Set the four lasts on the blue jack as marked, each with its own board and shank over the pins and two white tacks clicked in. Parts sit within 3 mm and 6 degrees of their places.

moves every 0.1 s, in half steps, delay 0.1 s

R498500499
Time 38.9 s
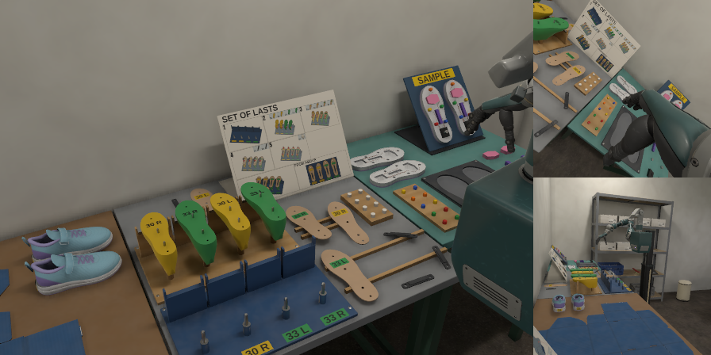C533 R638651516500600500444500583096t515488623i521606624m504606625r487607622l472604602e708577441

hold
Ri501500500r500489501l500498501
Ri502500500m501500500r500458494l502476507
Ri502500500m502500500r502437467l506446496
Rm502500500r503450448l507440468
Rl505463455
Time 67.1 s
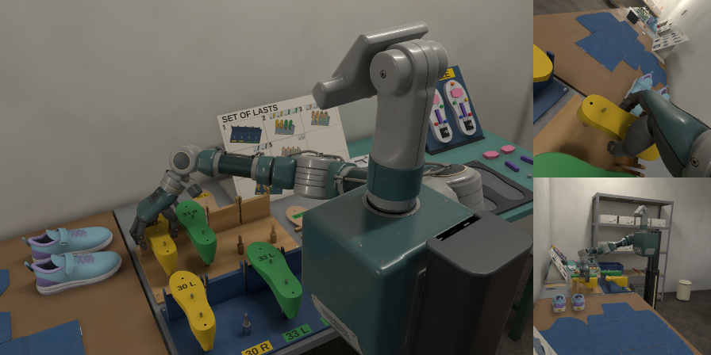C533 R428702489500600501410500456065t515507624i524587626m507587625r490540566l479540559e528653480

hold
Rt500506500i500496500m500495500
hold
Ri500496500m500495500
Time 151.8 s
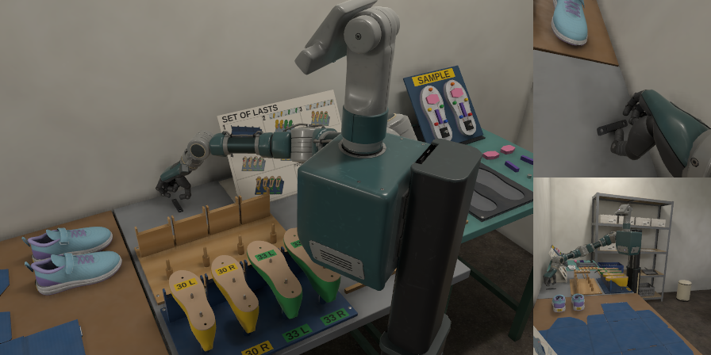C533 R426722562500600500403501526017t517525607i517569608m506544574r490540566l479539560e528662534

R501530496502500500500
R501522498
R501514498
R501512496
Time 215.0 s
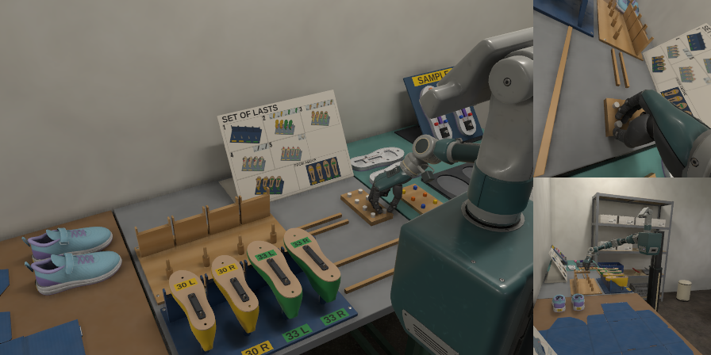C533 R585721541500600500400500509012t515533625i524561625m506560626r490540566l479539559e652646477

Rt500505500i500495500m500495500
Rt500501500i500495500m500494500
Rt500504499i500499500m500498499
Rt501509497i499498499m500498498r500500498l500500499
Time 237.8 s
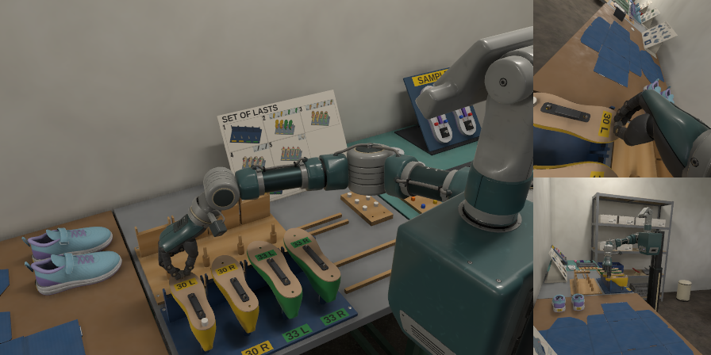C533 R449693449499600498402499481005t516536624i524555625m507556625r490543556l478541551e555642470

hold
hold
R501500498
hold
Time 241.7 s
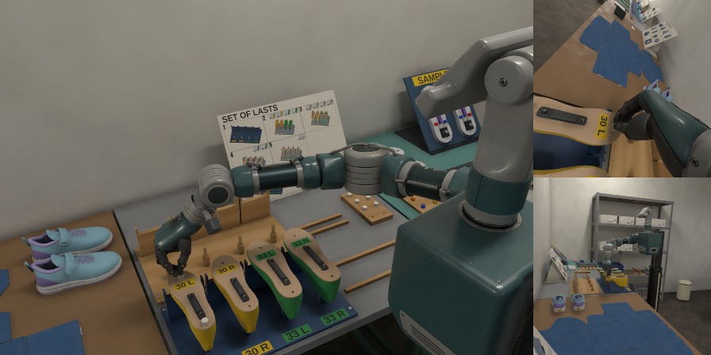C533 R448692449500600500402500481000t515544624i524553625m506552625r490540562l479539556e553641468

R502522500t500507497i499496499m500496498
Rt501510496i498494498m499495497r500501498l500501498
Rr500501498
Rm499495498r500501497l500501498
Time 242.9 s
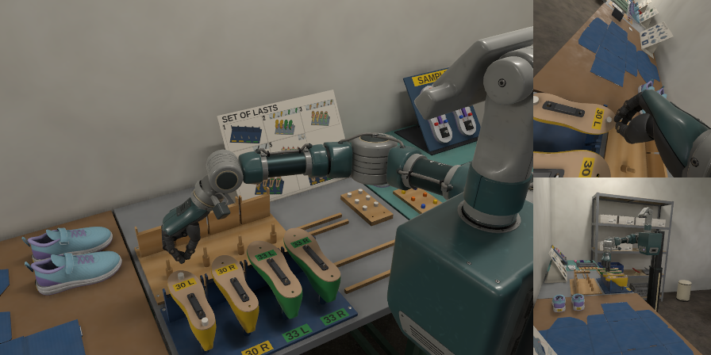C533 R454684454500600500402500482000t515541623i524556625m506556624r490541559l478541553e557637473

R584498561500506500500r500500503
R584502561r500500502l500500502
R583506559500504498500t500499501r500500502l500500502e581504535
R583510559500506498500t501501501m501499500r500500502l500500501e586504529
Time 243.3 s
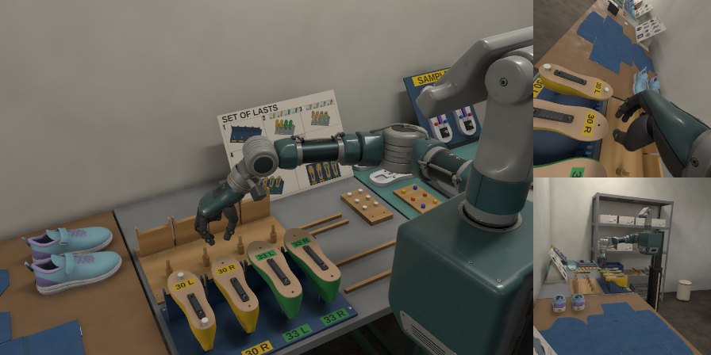C533 R472683468500600500401500486021t514529624i524564626m506564625r490540564l479539559e576638484

R581512560r500500502e585506524
R581514560500504498500e583508518
R581516560500506498500e582510512
R581516558500506500500e583508508
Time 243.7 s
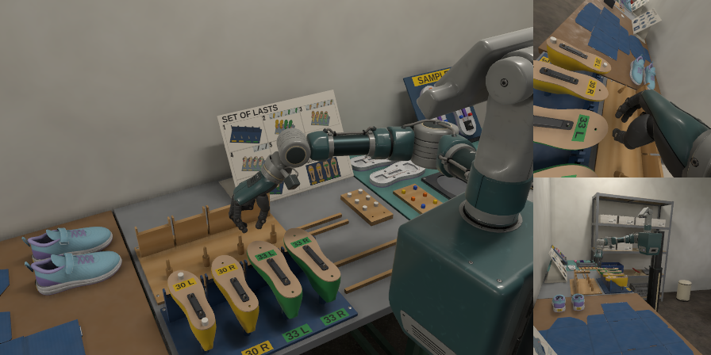C533 R491686482500600500401500490019t515530625i524564626m507564625r490540566l479539559e595639489

R583518557500504500500e582506504
R581518560500504498500
R581518560500506498500
R581518558500506500500
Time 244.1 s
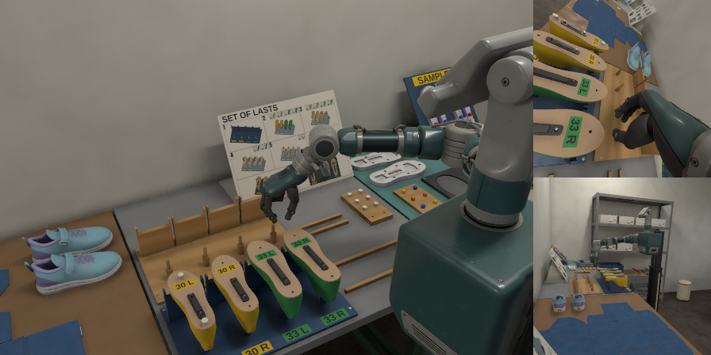C533 R509690495500600500400500494019t515530625i524564626m507563625r490540566l479539559e612640490

R581520558500504500500
R581520560500504500500
R581522560500506498500e557498487
R581522558501506498500e550496487
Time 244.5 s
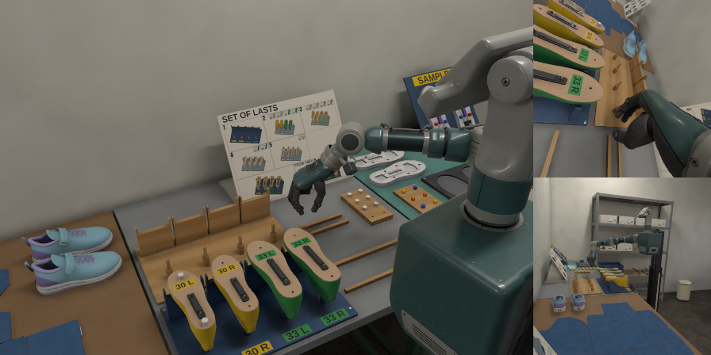C533 R527695509500600500400500498019t515530625i524564626m507563625r490540566l479539559e628642488

R579522558502504500500e544502487
R579522558500504500500e542504485
R581522560500506500500
R581524558500506500500
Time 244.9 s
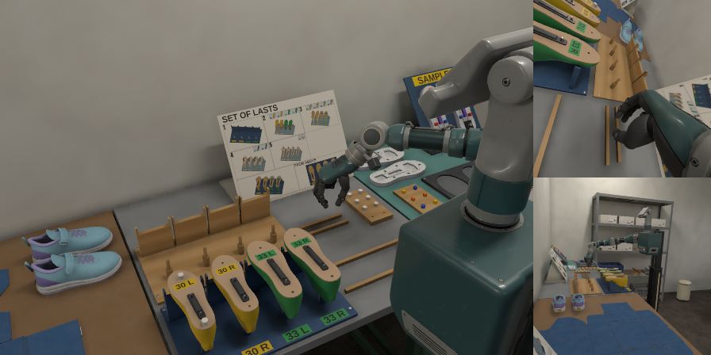C533 R545700522500600500400500501019t515530625i524564626m507563625r490540566l479539559e638642484

R581524558500506500500
R579524558
R579526558501504498500
R579528556501506498500e505504497
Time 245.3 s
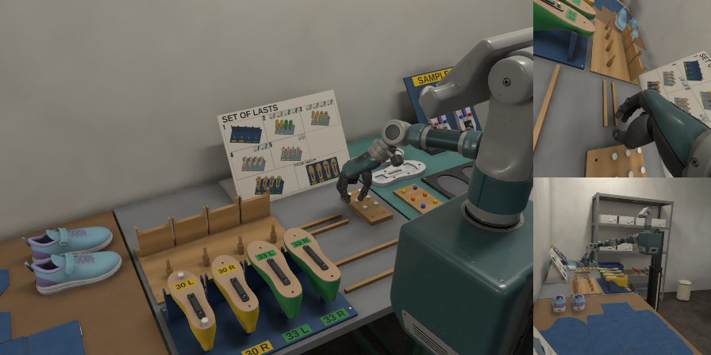C533 R562706536500600499400500505019t515530625i524564626m507563625r490540566l479539559e644644481

R576528553500506500500
R568526548
R550524535502502500500
R532518521
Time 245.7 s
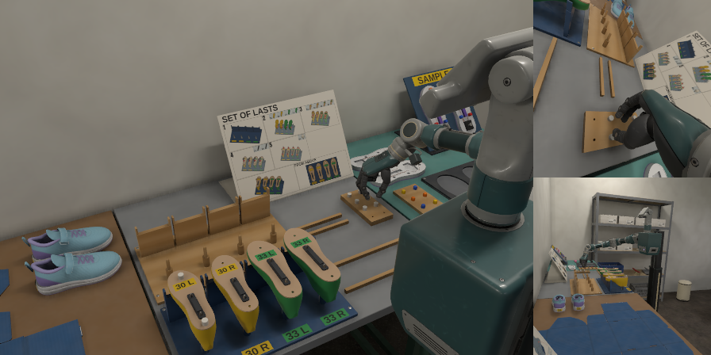C533 R578712547500600499400500508019t515530625i524564626m507563625r490540566l479539559e645645481

R515508509502502500500
hold
hold
hold
hold
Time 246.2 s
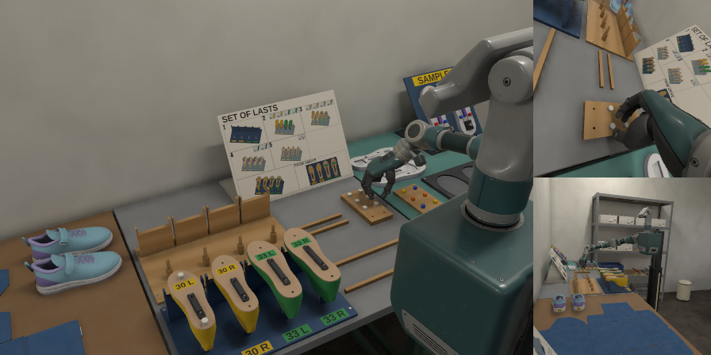C533 R581714550500600500400500509019t515530625i524564626m507563625r490540566l479539559e644647481

hold
R497496497
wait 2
R499498496
hold
R499500496
R501514496
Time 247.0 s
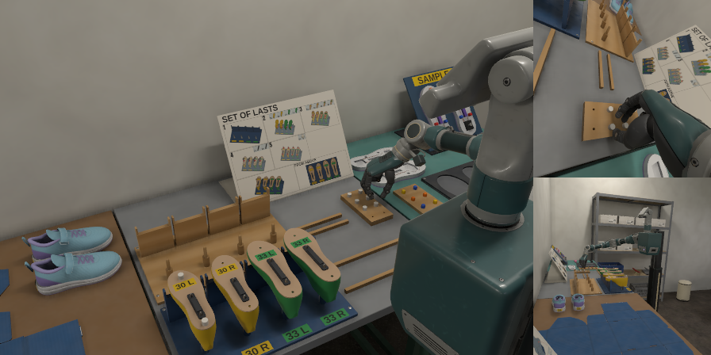C533 R581714550500600500400500509019t515530625i524564626m507563625r490540566l479539559e644647481

R501530496498500499500
R501532496
R499526496
R499514496
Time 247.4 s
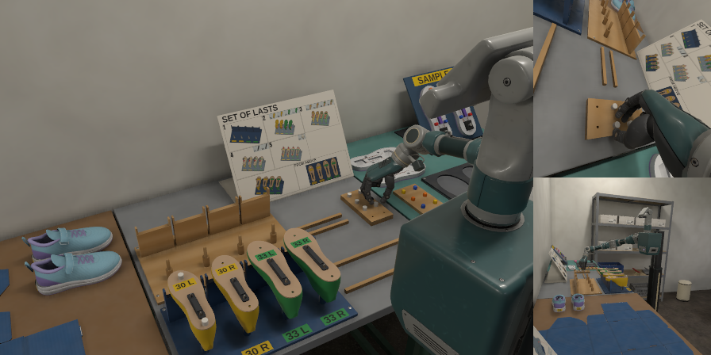C533 R581719549501600499400501509019t515530625i524564626m507563625r490540566l479539559e642649481

R499504496
hold
R500500498t500503500i500496500m500497500
Rt500505500i500494500m500495500
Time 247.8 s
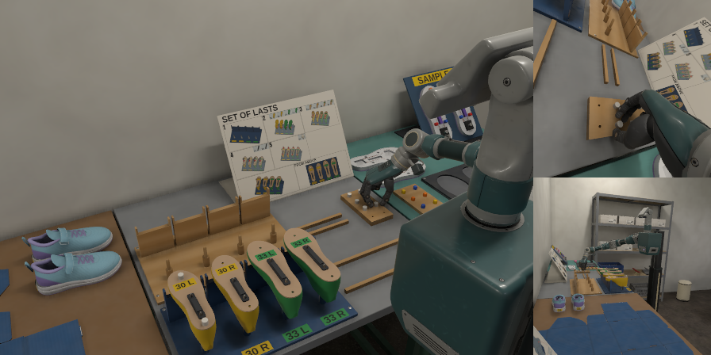C533 R581721549501600499400501509019t515530625i524564626m507563625r490540566l479539559e641650481

Rt500505500m500495500
Rt500505500i499493500m500495500
Rt500505500i500493500m500495500
Rt499500500i500493500m499500500
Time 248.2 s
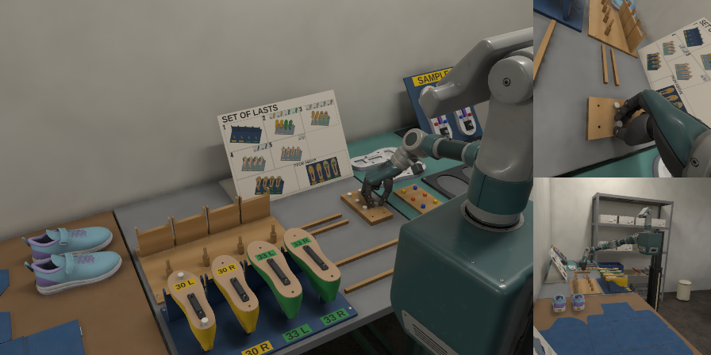C533 R581721549500600499400500509008t516535625i524558626m507558626r490540566l479539559e641650481

Rt500504499i499497499m499498499
Rt500509497i499497498m499496498r500500499l500500499
Rt501514495i498496497m500494497r500500497l501500497
Ri499495497m500494497
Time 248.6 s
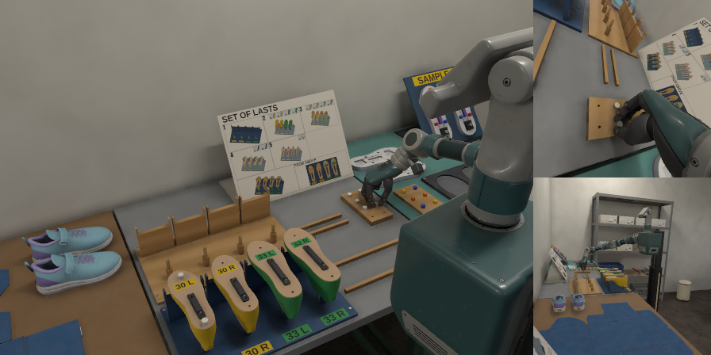C533 R581721549500600499400500509005t515536625i524555626m506557626r490540565l479539559e641650481

Ri498494498m500493497r500500497l501501497
Rr500500497l501500497
Rl500500498
Rr500500497l500500498
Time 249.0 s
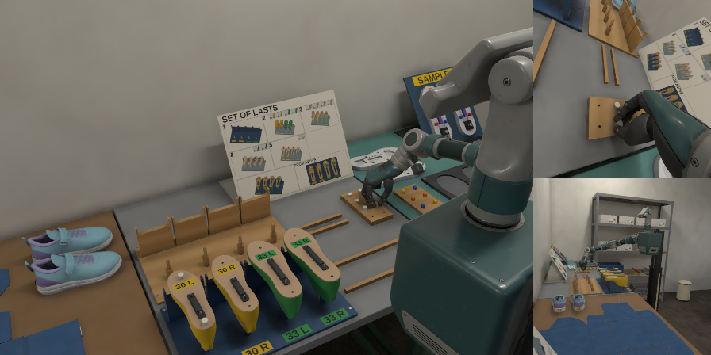C533 R581721549500600499400501509005t515537624i524555626m506557625r490540561l479539555e641650481

hold
R500498498r500501497l500501498
R500488498
R499472494
R489452482r499501499l500501499e518476499
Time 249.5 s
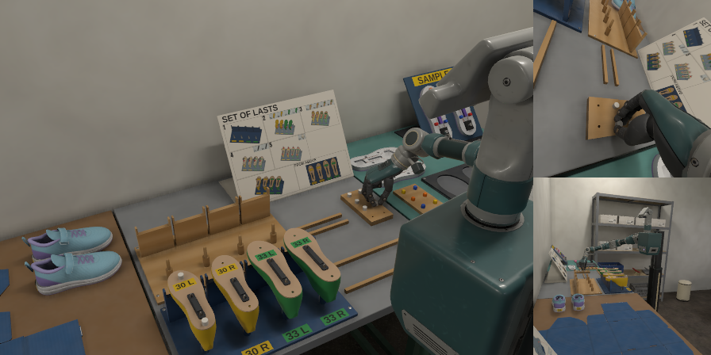C533 R581720549501600499400501509005t515537624i523555626m506557625r490541557l479540552e641650481

R479440468e528468495
R462440448500496502500e528472495
R449446429500494502500r500501499l500501499
R440452420500494500500
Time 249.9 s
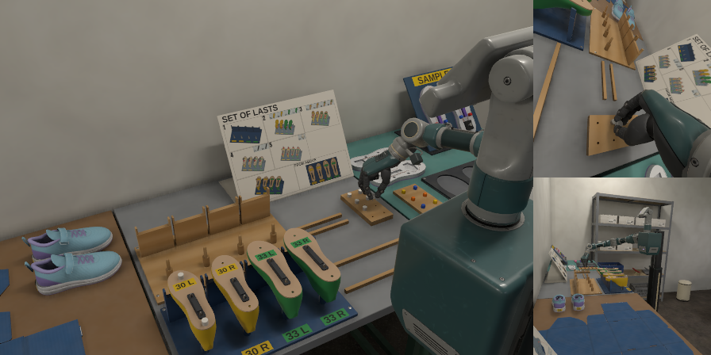C533 R575708541500600499400500507005t515537624i523555626m506557625r490542557l478541552e648644480

R438458419500494500500
R437464417
R437468415498496500500
R439468415498494500500
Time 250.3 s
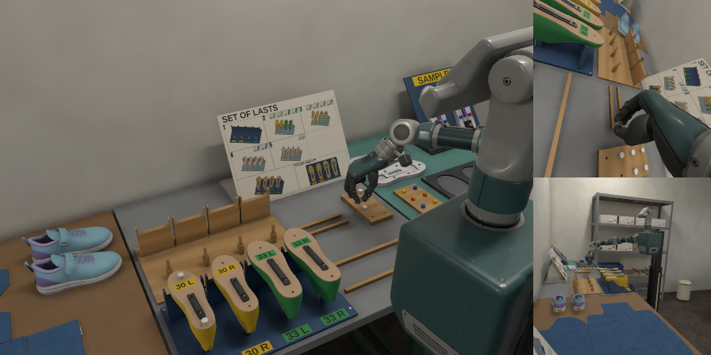C533 R561699524500600500400500504005t515537624i523556626m506557625r490542556l478542551e652640478

R437470415500492500500e488488509
R437472415500494502500
R435474416500494502500
R436478413498494500500
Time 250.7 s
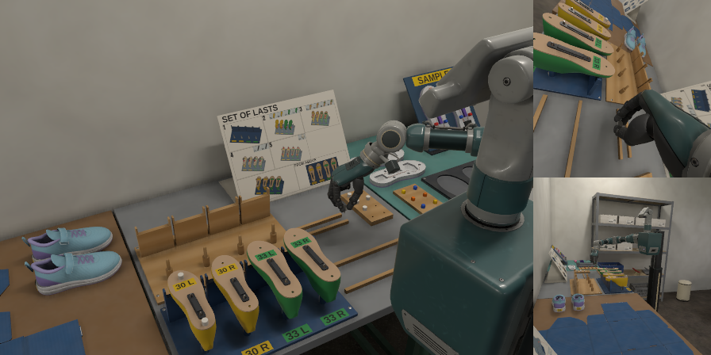C533 R548693506499600500400499499005t515537624i523555626m506557625r490542556l478542551e650638480

R436478413498494500500
R434478414500494500500
R434480414500494500500t500511497r500501500
R436482413500494500500e445500520
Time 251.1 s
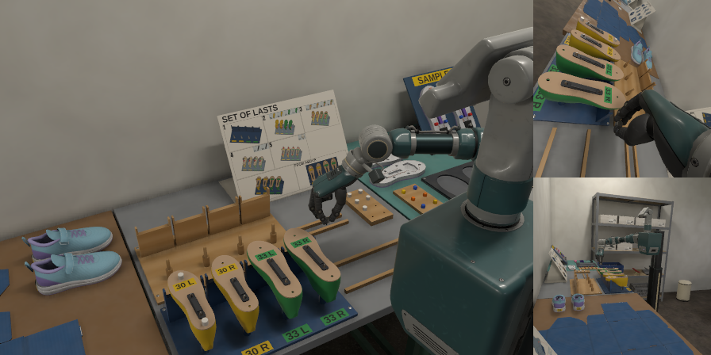C533 R534688487499600500400499495005t515537624i523555626m506557625r490542556l478542551e641639484

R436484411500494502500
R434484412500494502500
R434486414498494500500
R434488414498494500500
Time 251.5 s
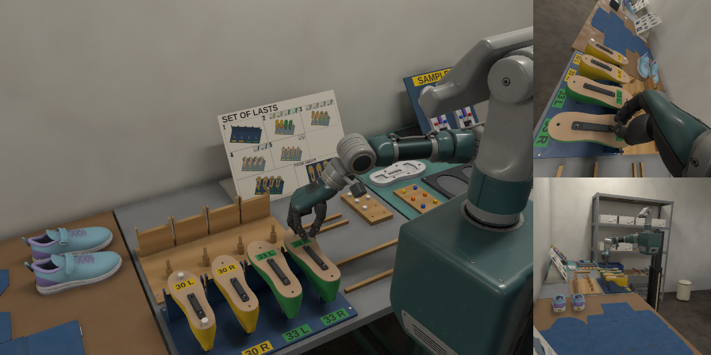C533 R520685468499600499400499490005t515537625i523555626m506557625r490543556l478542551e627640488

R436490411500494502500
R436492411500494502500e407502501
R436494411500494502500
R434500412500494500500
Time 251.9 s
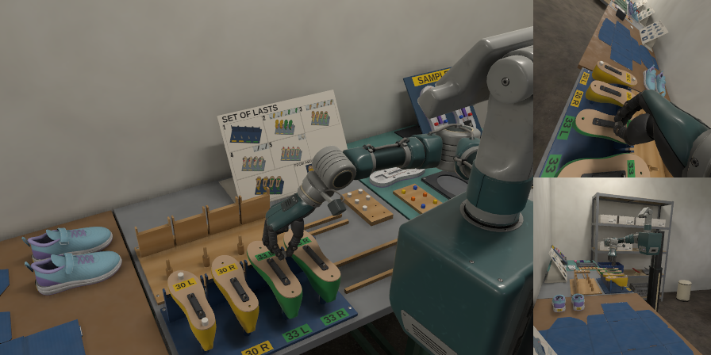C533 R505683450498600499401498486005t515537625i523555626m506557625r490543556l478542551e607642490

R436506413500496500500
R440514418500496502500
R446524427500496502500
R465530451500496502500
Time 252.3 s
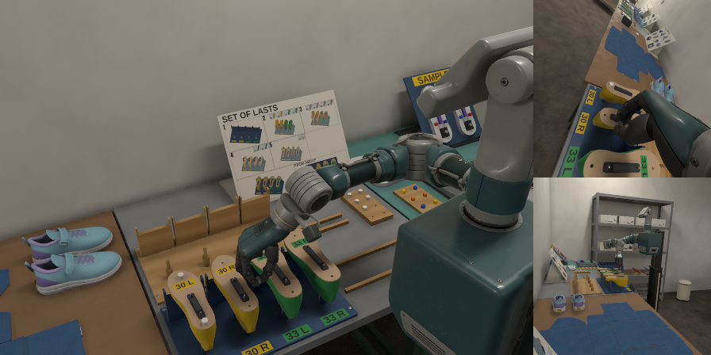C533 R492685432498600499402498482005t515537625i523555626m506557625r490543556l478542551e586645486

R483530475
R496520491
R501506496500500500500
hold
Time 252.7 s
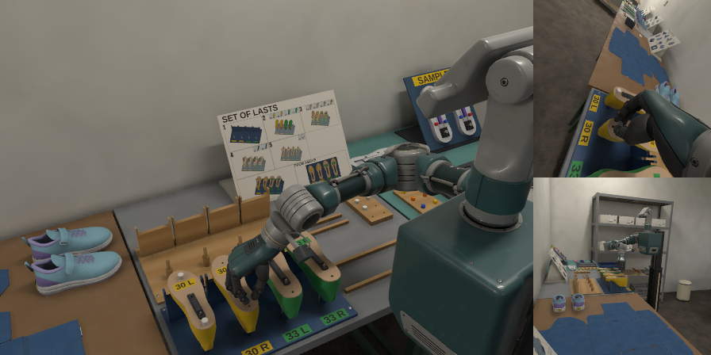C533 R488690427497600499402497481005t515537625i523555626m506557625r490543556l478542551e579649482

hold
R500500498
R497504497
R497506497500498498500t499511496i499494498
R497506497
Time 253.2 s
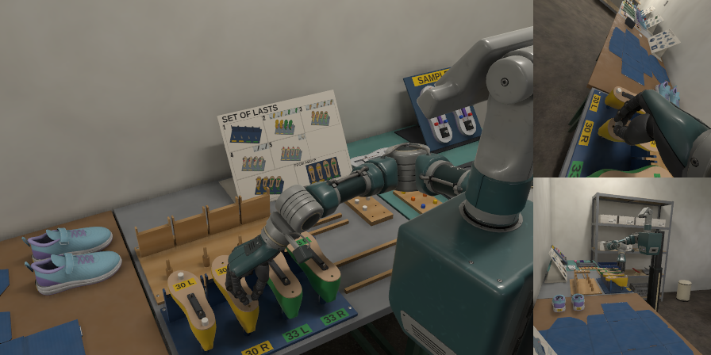C533 R488691427498600499402498481005t515537625i523555626m506557625r490543556l478542551e579649482

R497506497500500500500
R499506496
R501506498
R501508498
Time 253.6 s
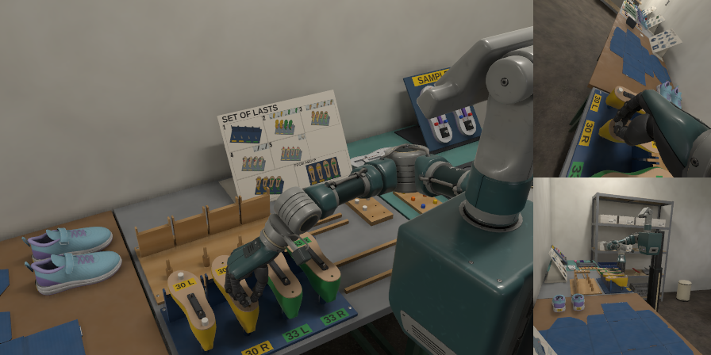C533 R488692427498600499402498480005t515537624i524555626m506557625r490543556l478542551e579650482

R500510498
R500510498
R499510496
hold
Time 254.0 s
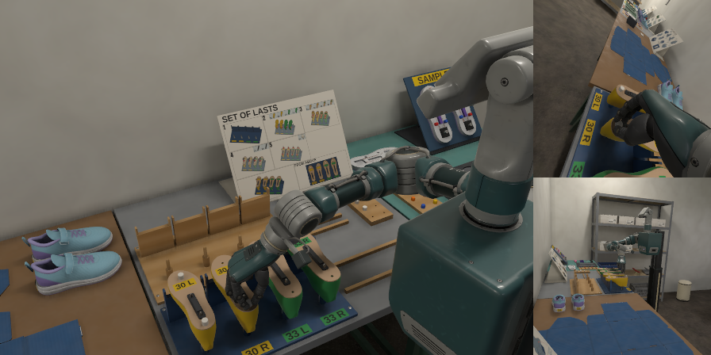C533 R488694427498600499402498480005t515537624i524555626m506557625r490543556l478542551e580651482

hold
R500500498
hold
hold
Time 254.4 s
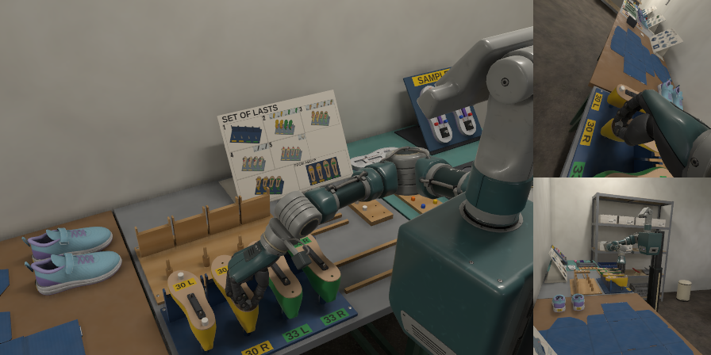C533 R488694427498600499402498480005t515536624i524555626m506557625r490543556l478542551e580651482

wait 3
Rt500506498i499497499m500496498
Rt500501500i500499500m500499500
Rt500499500i500501500m500501500
Rt500499500i500502500m500502500
Rt500498500i500503500m500503500
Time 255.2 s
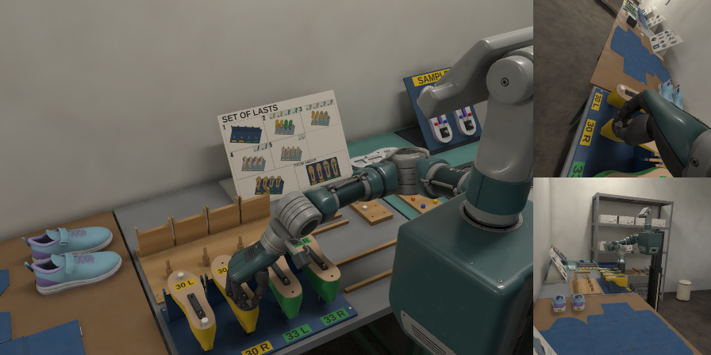C533 R488694427498600499402498480007t515535625i524555626m506557626r490543556l478542551e580651482

Rt500498500i500503500m500503500
Rt500497500i500504500m500504500
Ri500505500m500502500r500499502l500499501
Rt500499500i500503500r500497503l500498504
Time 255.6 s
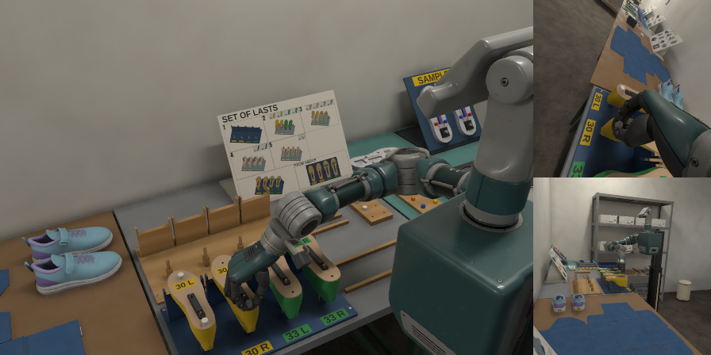C533 R488694427498600499402498480013t515532625i524559626m506561625r490543556l478542551e580651482

Rr500498506l501497504
R497492497r500499505l501499505
R491474498501500498500r500499504
R489468499503500497500t500506500i500494500m500495500r500500504l500500504
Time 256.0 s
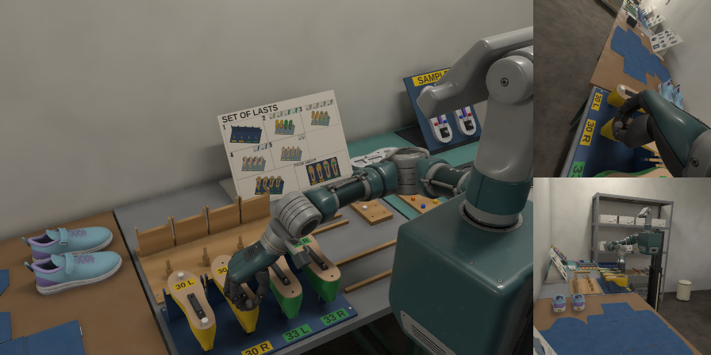C533 R488694427498600499402498480016t515531625i524562626m506562625r490540562l478539555e579651482

hold
Rt500506500i500493500m500494500
Rt500506500i500493500m500494500r500500501
Rt500506500m500494500
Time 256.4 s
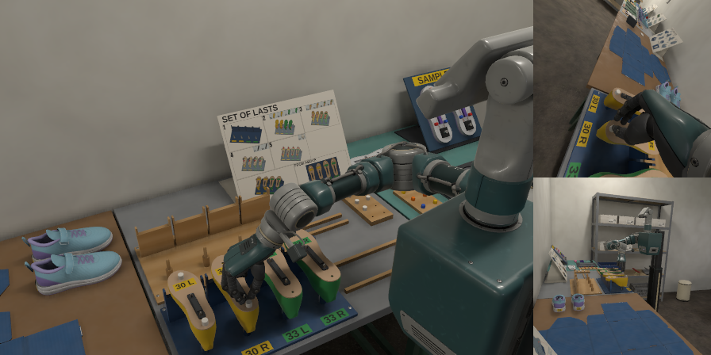C533 R486690427499600500402499480005t515537625i524556626m506557626r490540565l478539559e577648482

R500500498t500503499i499496499m500498499
Rt501507498i499495498m500496498r500500499l501500499
R500502498t501511496i499494497m500495497r500500497l501500497
R500504498t501509497i499495498m500495498
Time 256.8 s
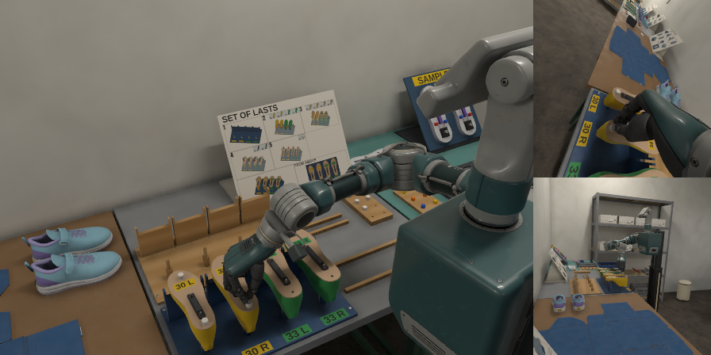C533 R486690427499600500402499480000t515542624i524551626m506552625r490540566l478539559e577648482

R500508498t501504499i499498500m500498500r500500497l501500497
R500510498r500500497l500500498
R502514500r500501498l500501498
R502516501t500503499l500501499
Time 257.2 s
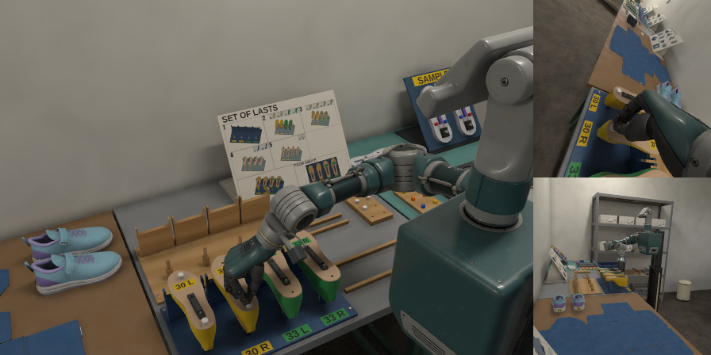C533 R486691427499600500402499480000t515542624i524551626m507551625r490540562l479539556e577649482

R502520501t500506498i499497498l500500501
R500522502t500509497i499495498m499496498l500501500
R499522502t500510497r500501498l500501499
R499522502t500510496i498494497m499495497l500501498
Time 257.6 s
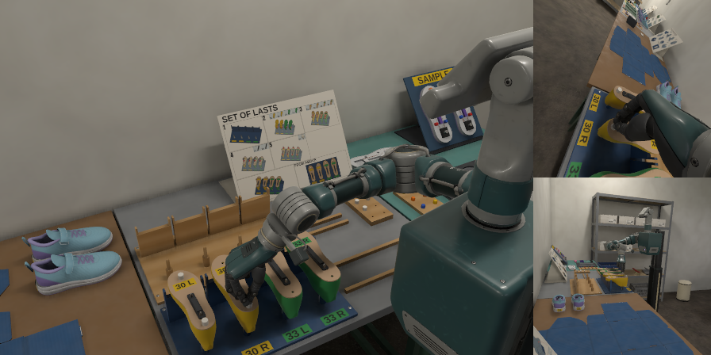C533 R487692427499600500402499480000t516544624i524551626m507551625r490541561l479540555e578650482

Ri498494497r500501497l500501498
Rl500501498
R500508500i499494498r499501498l500500498
R500480500t500508496r499501498
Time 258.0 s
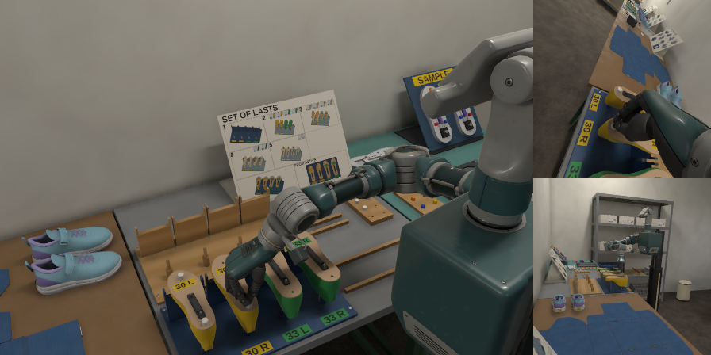C533 R487692427499600500402499480000t516544623i524551625m506551625r490542558l478542553e578650482

R506456507t500506497i499496498m500497498r500500499
R522448523500502500500t500498499i500502500m500503500r500499502l501499502
R541462545500504500500t499489501i501511501m500511501r500499504l500499503
R552478567500506500500t499485501i500513501m500513501r500498508l500499505
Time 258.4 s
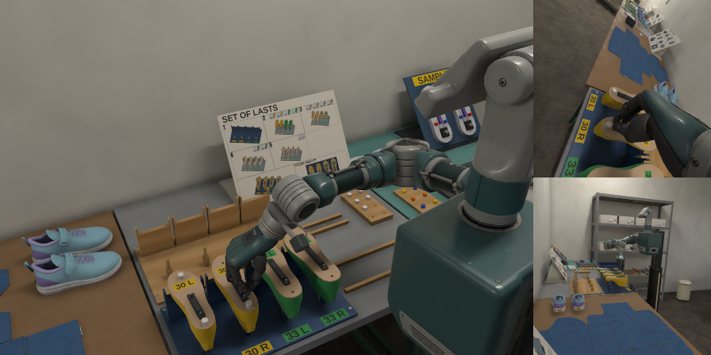C533 R489685430500600500402500481000t515543623i525551625m506551624r490542557l478541552e580646484

R560492580500506500500i499511500l500499503e591486526
R561502583500506500500r500499505e596486521
R561508583500506498500t500498500l500500502
R560510582500506498500
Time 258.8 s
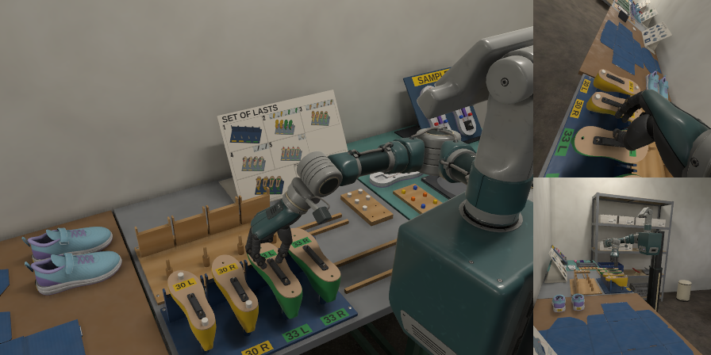C533 R501683447499600500401499486020t514529624i524564625m506564625r490540565l478540556e599643489

R560512582502506500500t501501501i500499500l501500502
R560514582502506500500
R560518582500506498500
R561520583500506498500l500500501
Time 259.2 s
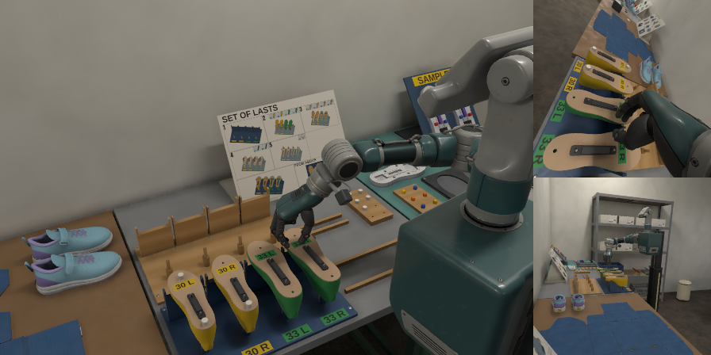C533 R515685466500600500400500490020t515529625i524564625m506564625r490540566l479540558e619642489

R560520582500506500500
R560520582500506500500e566488485
R560522582502506500500e554492484
R560522582502506500500e549496483
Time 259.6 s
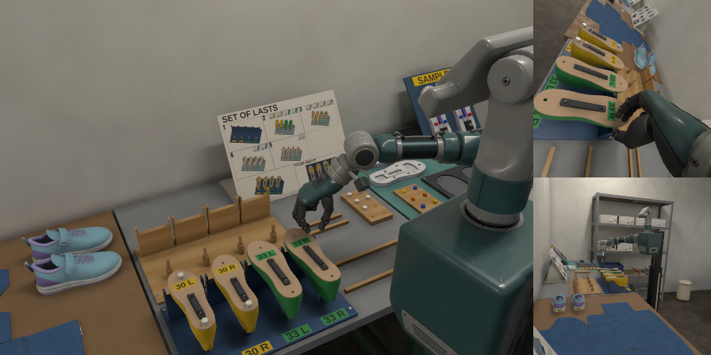C533 R528690485500600499400500495019t515530625i524564625m506564625r490540566l478540559e634641486

R560524580500506498500
R560524580500506500500
R560524580502506500500
R560526580502506500500
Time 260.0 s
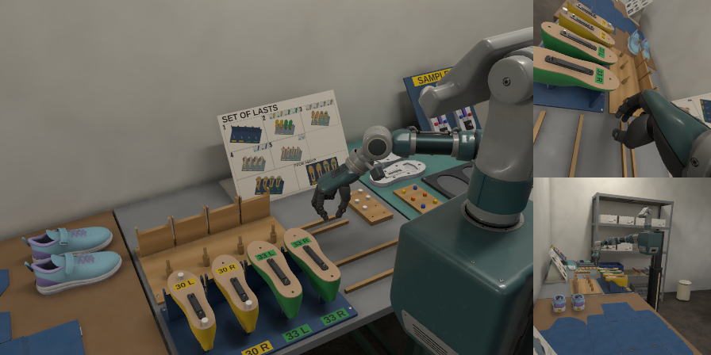C533 R541695503500600499400500499019t515530625i524564625m506564625r490540566l478540559e644641482

R560528580500506500500
R560528580500506498500
R560530580501508498500
R557532578502508500500e496506501
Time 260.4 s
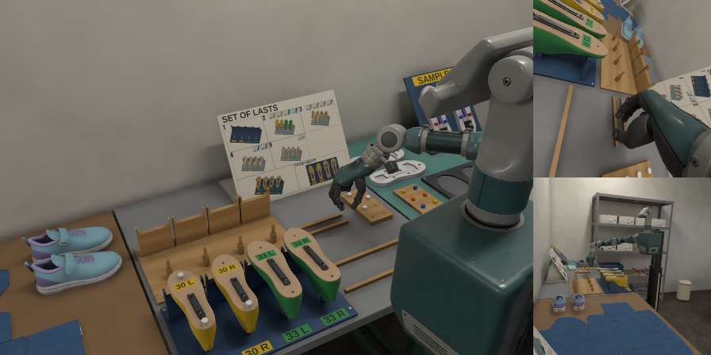C533 R555702522501600499400501503019t515530625i524564625m506564625r490540566l478540559e647642480

R557534576500506500500
R552532573502504500500
R544534557502504500500
R528528538
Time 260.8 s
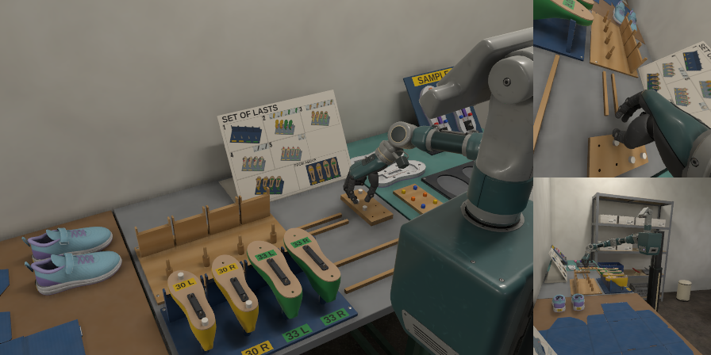C533 R567709539501600499400501508019t515530625i524564625m506564625r490540566l478540559e645645481

R515520519
R505508505
hold
R499498496500502500500
